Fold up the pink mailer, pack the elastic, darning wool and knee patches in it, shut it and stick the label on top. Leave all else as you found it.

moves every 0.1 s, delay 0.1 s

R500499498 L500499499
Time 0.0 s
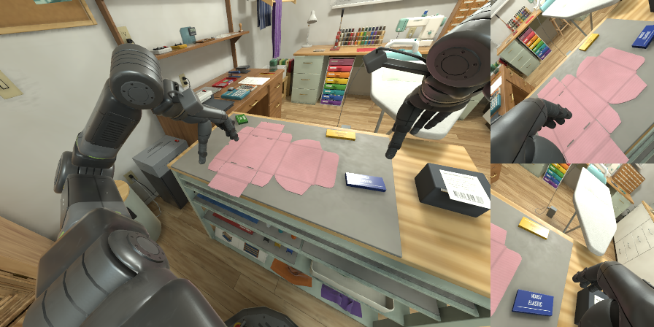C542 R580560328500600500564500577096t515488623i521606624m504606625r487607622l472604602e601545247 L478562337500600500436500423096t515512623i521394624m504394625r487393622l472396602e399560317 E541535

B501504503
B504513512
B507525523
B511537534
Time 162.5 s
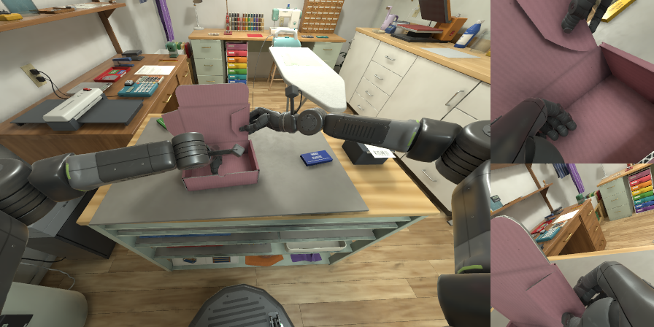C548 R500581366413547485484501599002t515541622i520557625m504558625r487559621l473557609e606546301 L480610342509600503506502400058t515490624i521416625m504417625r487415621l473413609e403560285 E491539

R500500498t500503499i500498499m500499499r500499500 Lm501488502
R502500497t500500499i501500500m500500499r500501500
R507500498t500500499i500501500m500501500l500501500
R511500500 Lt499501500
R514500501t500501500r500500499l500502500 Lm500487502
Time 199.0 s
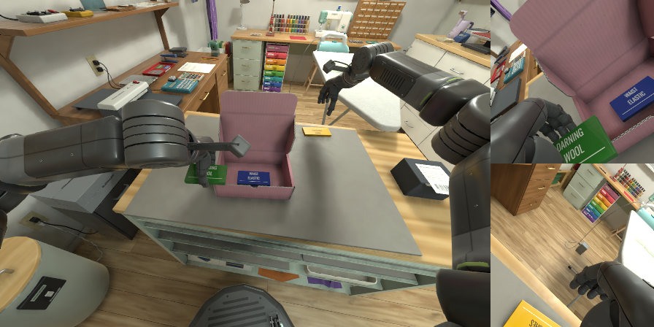C548 R583581405500600500497500600077t515501624i521593626m504593625r487593622l472594607e599537303 L482581316500600500498500400053t515487624i521420625m504419625r488419621l472422609e402551283 E491539

L552500509e550490522
R499500498 L550501515e547481516
R499507498 L543503525e539484511
R500517498500501500500 L533508533
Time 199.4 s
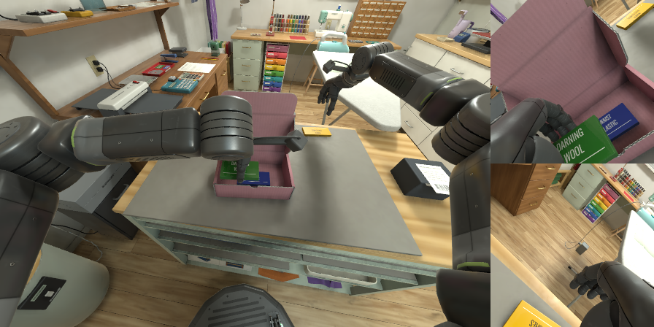C548 R583581405500600500497500600077t515501624i521593626m504593625r487593622l472594607e599537303 L503581321500600500498500400053t515487624i521420625m504419625r488419621l472422609e422547293 E491539

R501523498 L521523534
R501523498500501500500 L512538528
R500522498500501500500 L505549517
R500522498 L501550508
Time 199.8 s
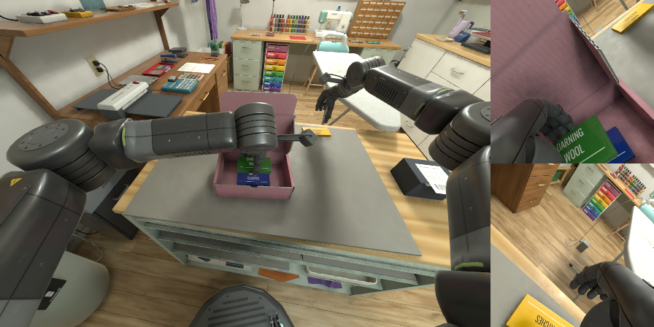C548 R583591404500600500498500600077t515501624i521593626m504593625r487593622l472594607e600540303 L511592334500600500498500400053t515487624i521420625m504419625r488419621l472422609e432549296 E491539

R501522498500501500500 L499539501
R501521497500501500500 L499523499
R501513498 L499508499
R500505498
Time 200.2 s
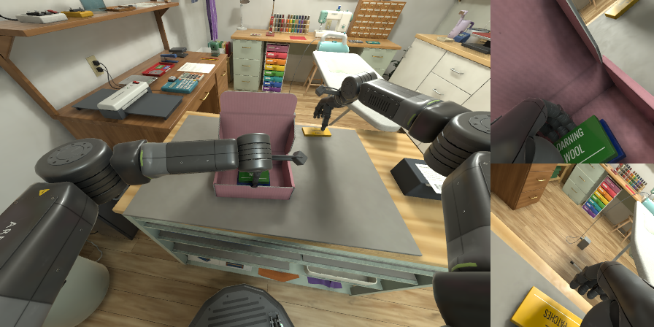C548 R584600404500600499499501600077t515501624i521593626m504593625r487593622l472594607e601544303 L512606335500600500498500400053t515487624i521420625m504419625r488419621l472422609e432558295 E491539

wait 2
L499499499
L499499499
R498497498 L498499499
hold
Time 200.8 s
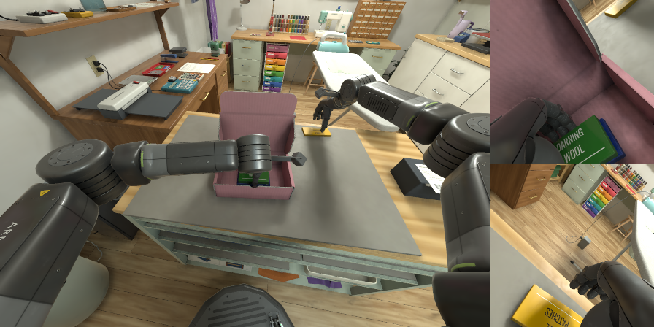C548 R584600404500600500499500600077t515501624i521593626m504593625r487593622l472594607e601545303 L512606335500600500498500400053t515487624i521420625m504419625r488419621l472422609e432559295 E491539

hold
L499498498
hold
hold
R499513498
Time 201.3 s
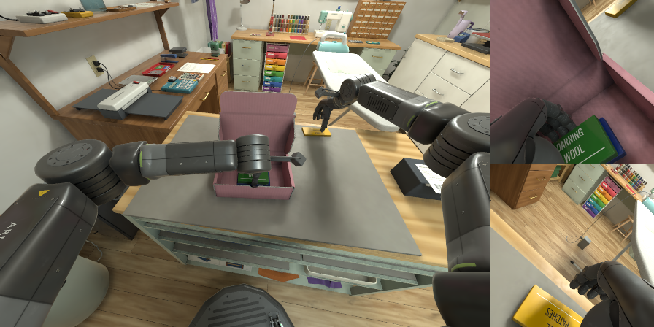C548 R584600404500600500499500600077t515501624i521593626m504593625r487593622l472594607e601545303 L511606335500600500498500400053t515487624i521420625m504419625r488419621l472422609e432559295 E491539

R498527498t500502500i500498500m500497500r500497500l500498501e497510503
R499528498t500504500i500499500m500499500
R499516499t501509501i500497501m500498500
R499506499t500501500i500501500
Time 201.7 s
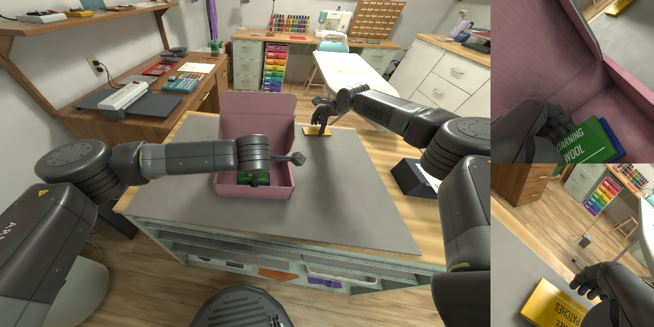C548 R583608404500600499499501600074t515502624i521592626m504591625r487591622l473593607e601547303 L511606335500600500498500400053t515487624i521420625m504419625r488419621l472422609e432559295 E491539

Ri500499500 Lt501488499m501504499r499501500
hold
Rt500502500i500500499m500497500r500497500l500493501 Lt500491500i500505500m500503499
Rt500505500i500497500m500495500r500495500l500491501 Lt500497500i500502500m500501500r501500500
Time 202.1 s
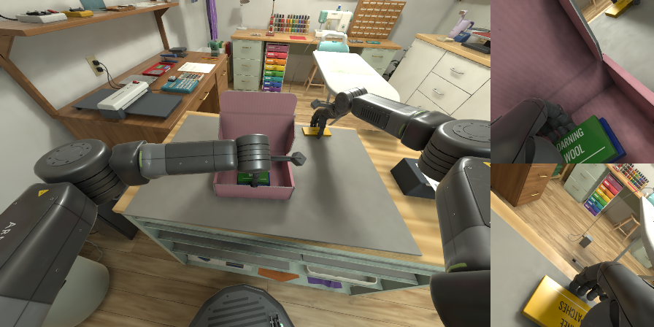C548 R583610404500600500499500600071t515504624i521591626m504591625r487591622l473592608e600548304 L511606335500600500498500400053t516487624i521420625m505419625r487419621l472422609e432559295 E491539

Ri500496500r500495500l500492501 Lt499500500i500499500m500499500l500499500
Rt500504500i500495500m500495500r500495500l500494500 Lt500501500i500499500m500498501r501498500l500498500
Rt500504500i500496500m500495500r500495500l500494500 Lt500501500i500498500m500497500r500497500l500497500
Rt500504500i500496500m500495500r500495500l500494500 Lt500502500i500497500m500497500r500497500l500497500
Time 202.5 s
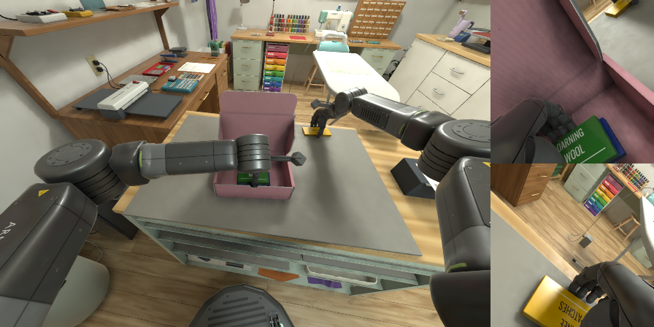C548 R583610404500600500499500600064t515508624i521588626m504587625r487586622l473584609e600548304 L511606335500600500498500400055t515489624i521419625m504418625r488418621l472422609e432559295 E491539

Rt500504500i500495500m500495500r500495500l500494500 Lt500506500i500494500m500495500r500494500l500493500
Rt500504500m500495500r500495500l500494500 Lt500505500i500495500r500496500l501493500
Rt500499500i500495500m500495500r500495500l500494500 Lr500497500
Ri500495500m500500499r501500500l500495500 Lt500501500
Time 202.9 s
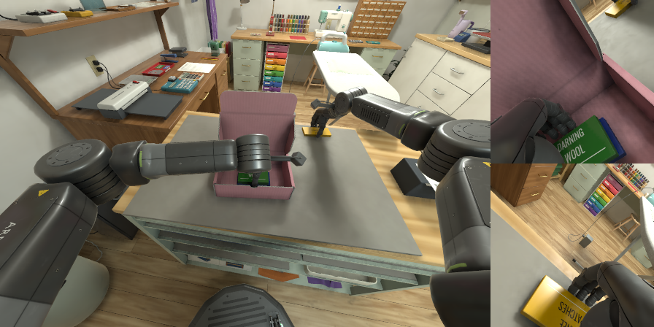C548 R583610404500600500499500600054t515512624i521582625m504580626r487580622l473575609e600548304 L511606335500600500498500400065t515494624i521413625m504413626r488413621l472414609e432559295 E491539

Ri500495500m500501500r500501500l500495500 Ll500499500
Ri500499500l500495500 Ll499498500
Rt500506500i500499500m500497500r500499500l500505500
Rt501511499i500497499m500496499
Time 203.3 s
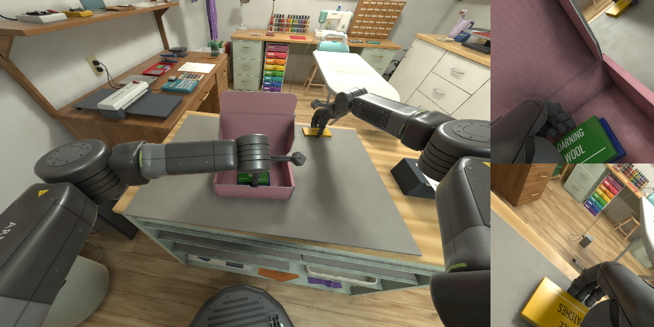C548 R583610404500600500499500600055t515509624i521578626m504580625r487579622l473569609e600548304 L511606335500600500498500400067t515495624i521412625m504412626r488412621l473411609e432559295 E491539

Rt501514499i500494499m500495499
Rt501512499r500498500
Rt500512499i500492499m500495499l500499500
hold
hold
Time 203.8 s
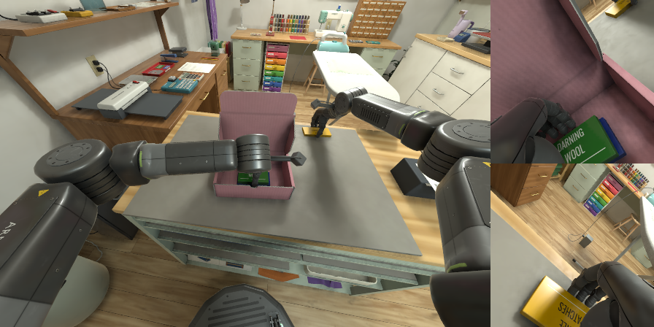C548 R583610404500600500499500600051t516512624i521579625m504579625r488578622l473575609e600548304 L511606335500600500498500400067t515495624i521412625m504412626r488412621l472411609e432559295 E491539

R497479490r500498500 L499476498
R494461480501499500500 L498454495
R490452468501497500500 L495440487
R486461460500495500500 L491446478
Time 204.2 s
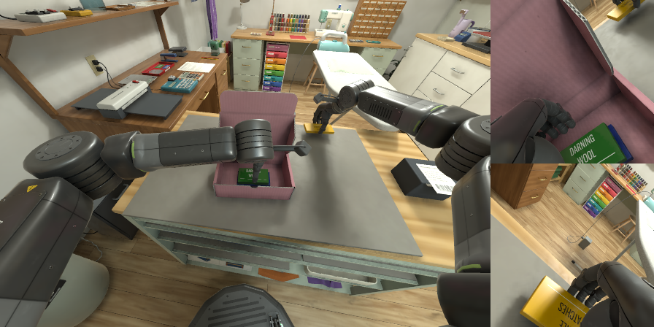C548 R583603400500600500499500600051t516512624i521578625m503578625r487578622l473574609e604544300 L511598334500600500498500400067t515495624i521412625m504412626r488412621l472411609e432555295 E491539

R483470456499494500500e526486474 L482461469
R482475454499494500500e525488473 L472477462500499499500t500497500i500503500m500503500r500503500l500501500e472483492
R481480451499494500500e524492472 L458490465500497497500t500492500i500508500m500508500r500509500l500507500e457491487
R480482449500494500500e522497473 L447495473500495495500t500488500i500512500m500512500r500512500l500510500e447500481
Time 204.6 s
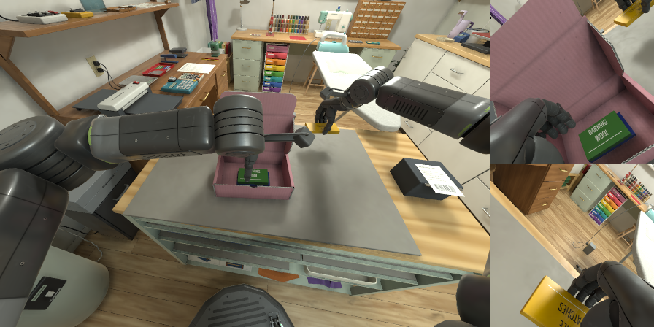C548 R576590382500600500491500600051t516512624i521578625m503578625r487578622l473574609e615538290 L503581322501600501498501400065t515494624i521413625m504414626r488413621l473412610e425547294 E491539

R479486448499493500500e520500474 L441498483499494494500t500489500i500512500m500512500r500512500e442509475
R479487448499493500500 L439499490500494493500t500489500i500512500m500513500r500512500l500508499e439511467
R479490448499493500500 L438500494500493492500t500490500i500512500m500513500r500512500l500510500
R480491451499494500500 L438500495500493492500t500490500i500512500m500511500r500511500l500511500
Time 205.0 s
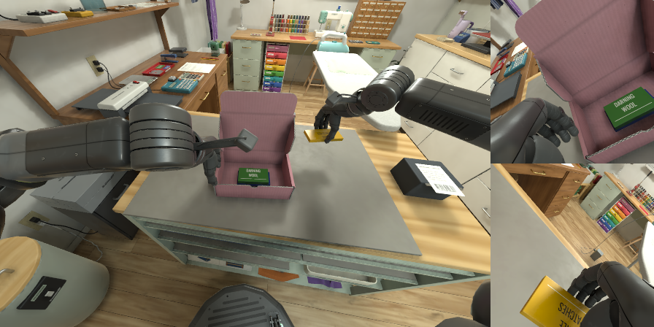C548 R569584362500600501482499598051t516512624i521578625m503578625r487578622l473574609e624537280 L481580316510599502506501400036t515480625i521428625m504429626r488429621l473424609e403548284 E491539

R487495467499496500500 L438500496500492492500t500490500i500506500m500506499r500505500l500510500
L438500496501491491500t500496500i500504500m500503500r500503500l500505500
L438500497501491490500t500496500m500501500l500503500
R499499500 L438500497501491490500t500498499i500503499m500502499e461504431
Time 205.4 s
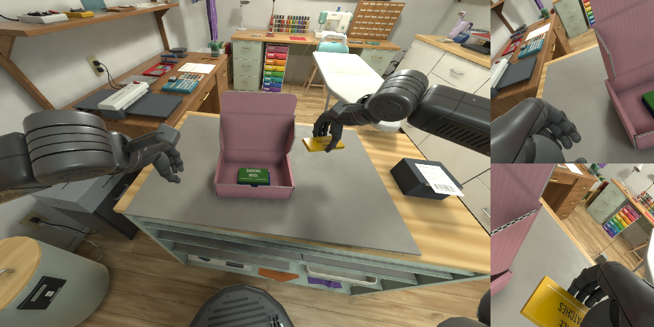C548 R565583352500600501478500598051t516512624i521578625m503578625r487578622l473574609e628539274 L458581314522598505517501402018t515471625i521437626m504437626r488436621l473434609e381554264 E491539

L438500497500491490500t500493498i500505499m500503499e468500430
L438500497501490489500t499499500i501500500m499500500e475497428
L438500497501490489500i500498500m500499500e483497432
L438500497501490489500
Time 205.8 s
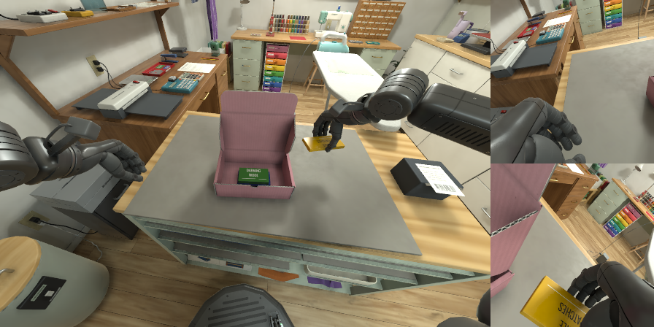C548 R565582352500600500478500597051t516512624i521578625m503578625r487578622l473574609e628539274 L437581314533594508528498404011t515466623i521441625m504439625r488437621l473435609e369555236 E491539

L438500497501489489500i500499500
L442500498501490489500
L462499498501493493500
L484499499
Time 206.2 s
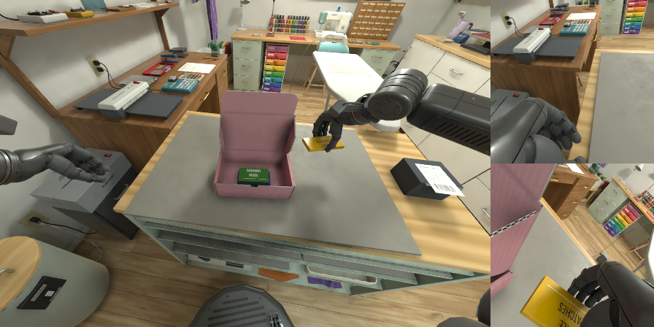C548 R565582352500600500478500597051t516512624i521578625m503578625r487578622l473574609e628539275 L411581313547587516542494409016t515469624i521438625m504438625r488437621l473435609e366552214 E491539

hold
L501499500
hold
hold
hold
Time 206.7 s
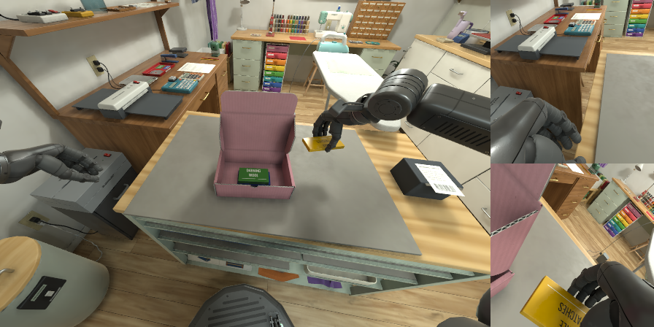C548 R565582352500600500478500597051t516512624i521578625m503578625r487578622l473574609e628539275 L409581313547587517543494410016t515469625i521438625m504438625r488437621l473435609e366552211 E491539

hold
R501500499 L501499499
R501500500 L502499500
hold
Rt499512499m501496500r500498499
hold
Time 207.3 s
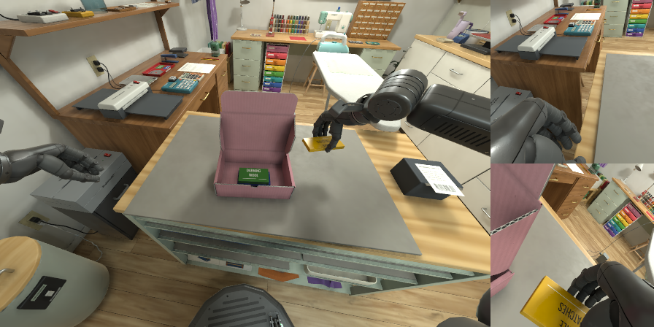C548 R565583352500600500478500597051t516512624i521578625m503578625r487578622l473574609e628539275 L410581313547587517543494410016t515469625i521438625m504438625r488437621l473435609e366552211 E491539

hold
B498498495
B493491482
B485483463
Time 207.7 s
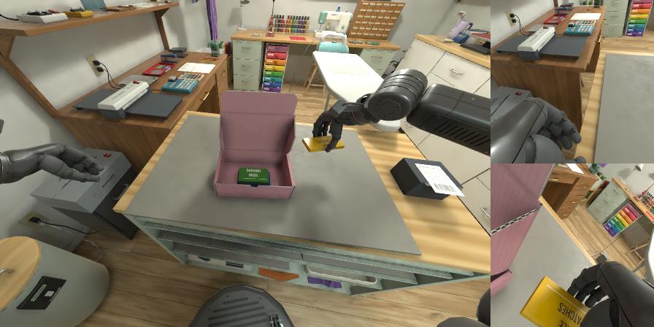C548 R565583352500600500478500597051t515512624i521578625m504578626r487578621l473574609e629539274 L410581313547587517543494410016t515469625i521438625m504438625r488437621l473435609e366552211 E491539

B478476447
B475473440
B475473441
B479477450
